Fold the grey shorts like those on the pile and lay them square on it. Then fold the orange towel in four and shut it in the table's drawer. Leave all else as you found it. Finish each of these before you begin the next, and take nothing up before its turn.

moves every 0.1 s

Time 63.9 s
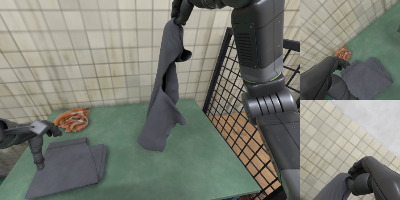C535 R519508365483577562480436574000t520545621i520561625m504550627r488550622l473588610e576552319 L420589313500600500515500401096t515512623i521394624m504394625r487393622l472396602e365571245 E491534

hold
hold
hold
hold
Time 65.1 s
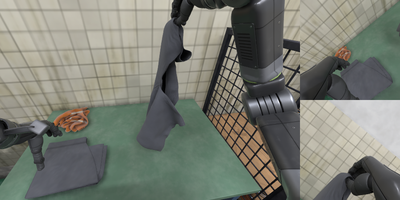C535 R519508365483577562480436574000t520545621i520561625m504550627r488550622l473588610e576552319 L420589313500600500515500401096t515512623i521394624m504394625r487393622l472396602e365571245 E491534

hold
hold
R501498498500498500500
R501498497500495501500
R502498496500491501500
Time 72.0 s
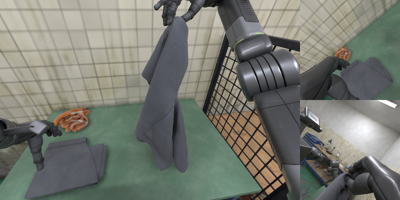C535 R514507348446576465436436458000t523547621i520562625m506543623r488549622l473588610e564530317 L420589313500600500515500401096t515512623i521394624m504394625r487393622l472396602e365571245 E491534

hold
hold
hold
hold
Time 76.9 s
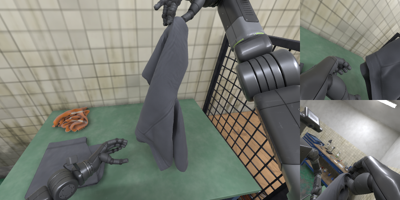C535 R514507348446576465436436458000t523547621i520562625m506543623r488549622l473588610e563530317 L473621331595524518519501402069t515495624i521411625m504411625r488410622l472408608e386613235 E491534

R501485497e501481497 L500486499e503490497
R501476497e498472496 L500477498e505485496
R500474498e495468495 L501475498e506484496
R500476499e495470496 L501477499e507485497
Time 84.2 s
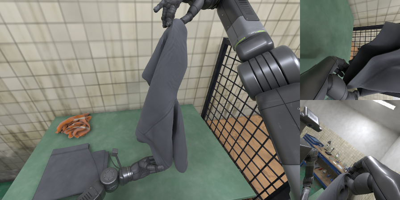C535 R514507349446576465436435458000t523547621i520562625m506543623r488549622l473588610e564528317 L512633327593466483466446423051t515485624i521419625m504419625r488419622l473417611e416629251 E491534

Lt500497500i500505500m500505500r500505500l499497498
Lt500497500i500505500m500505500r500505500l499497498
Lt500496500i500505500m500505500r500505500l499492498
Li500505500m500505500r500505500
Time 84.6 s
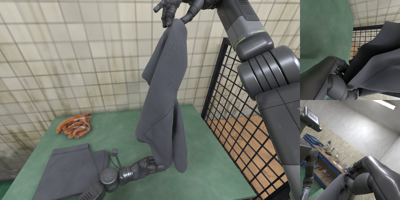C535 R514507349446576465436435458000t523547621i520562625m506543623r488549622l473588610e564528317 L512633327593466483466446423041t515482624i521426625m504426625r488425622l473417611e416629251 E491534

Lt500496500i500505500m500505500r500505500
Lt500497500i500505500m500505500r500505500
Lt500497500i500505500m500505500r500505500
Lt500497500i500505500m500505500r500505500
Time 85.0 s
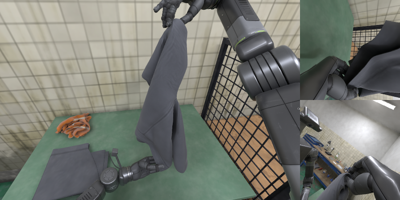C535 R514507349446576465436435458000t523547621i520562625m506543623r488549622l473588610e564528317 L512633327593466483466446423031t515478624i521432625m504432625r488431622l472410609e416629251 E491534

Lt500497500i500505500m500505500r500505500
Lt500497500i500505500m500505500r500505500
Lt500497500i500505500m500505500r500505500
Lt500496500i500505500m500505500r500505500
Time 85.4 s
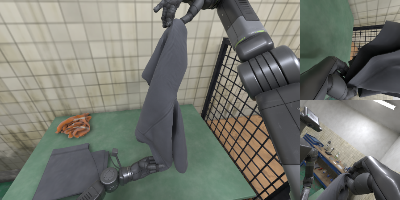C535 R514507349446576465436435458000t523547621i520562625m506543623r488549622l473588610e564528317 L512633327593466483466446423022t515475624i521438625m504438625r488438622l472410609e416629251 E491534

Li500505500m500505500r500505500
Lt499496500i500505500m500505500r500505500
Lt499496500i500505500m500505500r500505500
Lt500496500i500506500m500505500r500505500
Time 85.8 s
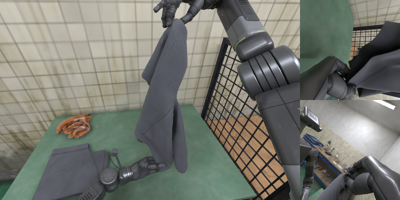C535 R514507349446576465436435458000t523547621i520562625m506543623r488549622l473588610e564528317 L512633327593466483466446423012t515470624i521444626m504444625r488443622l472410609e416629251 E491534

Lt500496500i500506500m500505500r500505500
Lt500496500i500506499m500505500r500505500
Lt500496500i500506499m500505500r500506500
Lt500496500i500505499m500505500r500505500
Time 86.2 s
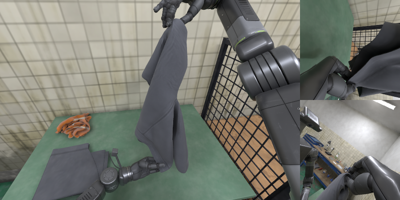C535 R514507349446576465436435458000t523547621i520562625m506543623r488549622l473588610e564528317 L512633327593466483466446423003t515467624i521449625m504449626r488449622l472410609e416629251 E491534

Lt500495500
Lt500494500
Lt501491497i499505498m500503498
Lt503475491i498513495m500508496l501501500
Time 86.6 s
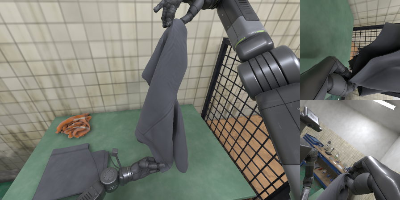C535 R514507349446576465436435458000t523547621i520562625m506543623r488549622l473588610e564528317 L512633327593466483466446423000t514467626i521451625m504451626r488453622l472410609e416629251 E491534

Lt505462481i497520490m501511493
Lt506458478i498522488m502512493l500502501
Ll500502501
Lm502511494
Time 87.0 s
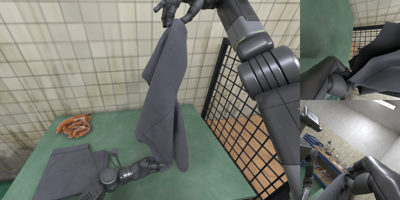C535 R514507349446576465436435458000t523547621i520562625m506543623r488549622l473588610e564528317 L512633327593466483466446423000t513464624i521451625m503453625r488453622l472411609e416629251 E491534

Ll500501500
Ll500499500
hold
hold
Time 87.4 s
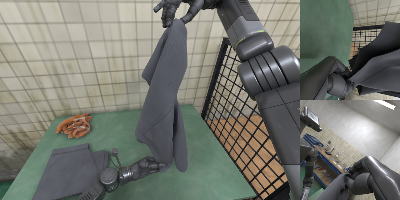C535 R514507349446576465436435458000t523547621i520562625m506543623r488549622l473588610e564528317 L512633327593466483466446423000t514464624i522451625m504453626r488453622l472413610e416629251 E491534

hold
hold
L499499499
hold
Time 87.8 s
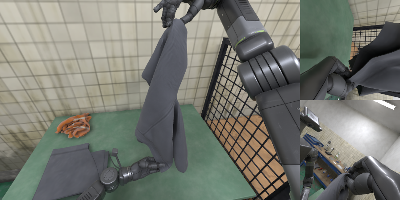C535 R514507349446576465436435458000t523547621i520562625m506543623r488549622l473588610e564528317 L512633327593466483466446423000t514464624i522451625m504453626r488453622l472412610e416629251 E491534

hold
hold
L499499498
R501498498 L497498498501499502500
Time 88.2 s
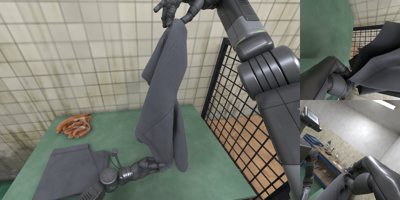C535 R514507349446576465436435458000t523547621i520562625m506543623r488549622l473588610e564528317 L512633327593467483466446423000t514464624i522451625m504453626r488453622l472412610e415629251 E491534

R503499499500502500500 L495497498503498504500
R506499499500504500500 L493494499506496506500
R508500500500505499500 L491493499507495508500
R509501500500505500500 L490491499508495510500
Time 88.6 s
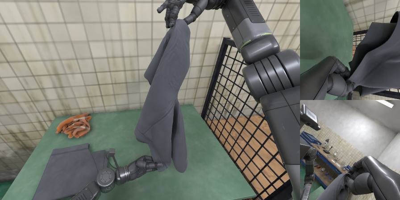C535 R517508350445577468433436462000t523547621i520562625m506543623r488549622l473588610e568530317 L509632327596477486476450417000t514464624i522451625m504452626r488453622l472412610e410626251 E491534

R508502500500505500500 L490490499508495510500
R508503500499506500500 L490489499508495509500
R508503499500506500500 L490489499508495509500
R509505499500505500500 L490488499508495509500e478479511
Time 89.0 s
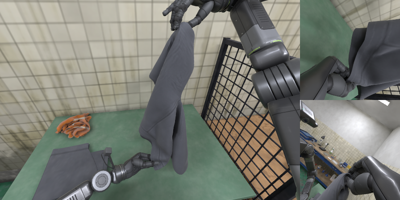C535 R520509351442577472431436467000t523547621i520562625m506543623r488549622l473588610e575534317 L505629327599492491489457410000t514463624i522451625m504452626r488453622l472412610e399619255 E491534

R508505500500505500500 L491486499508495509500i496523488
R508506500500505500500 L492486499508495509500
R508506500500505500500 L491486500508495509500
R508507499500505500500 L491485500508495509500
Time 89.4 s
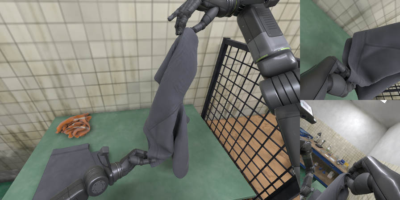C535 R523512351441577476429436471000t523547621i520562625m506543623r488549622l473588610e581539316 L502624328600504497499465406000t514464624i522451625m504452626r488453622l472412610e397619251 E491534

R508508500500505500500 L491484501508495510500
R508509500500506500500 L492484501508494510500
R508508501500506500500 L492483501508494510500
R508509500500505500500 L492483501508495509500
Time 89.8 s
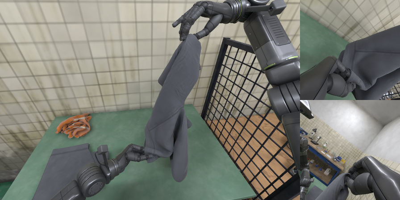C535 R527517352439577482426436478000t523547621i520562625m506543623r488549622l473588610e588544314 L498618329598519507511478403000t514463624i522451625m504452626r488453622l472412610e400623247 E491534

R508509500500505500500 L492482501509495509500
R507510500500505500500 L492482501509495509500
R507510500500505500500e516508492 L492481501508495509500
R508510500500505500500 L492481501508495509500
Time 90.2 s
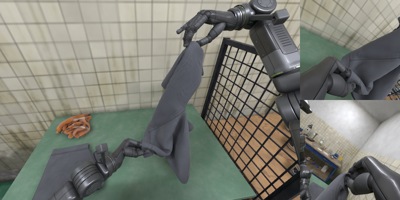C535 R530522353438577486425436483000t523547621i520562625m506543623r488549622l473588610e594548311 L495612330594530517520491402000t514463624i522451625m504452626r488453622l472412610e402624246 E491534

R508511500500505500500 L492481502508494510500
R507512500499506500500 L493481502508495510500
R507511500499506500500 L493480502508495510500e501497511
R508512500500507499500 L493478502507497511500
